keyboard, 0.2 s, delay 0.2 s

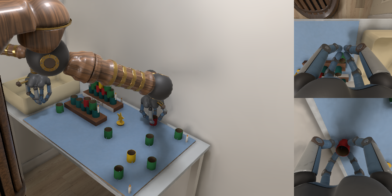R 106 966 1427, 15 99 9, -97 12 21, 48, tips 0 -34 179, 34 0 178, 0 33 179, -34 0 178. L -551 884 1417, 0 100 0, -100 0 -9, 13, tips 0 16 179, 16 0 178, 0 -16 179, -16 0 179. Base. Camera 1021, 3 50 86, 100 -7 0

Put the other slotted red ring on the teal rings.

R> x20 thumb 0 5 -3 index -8 0 -3 middle 0 -7 -3 ring 7 0 -3 L> x1
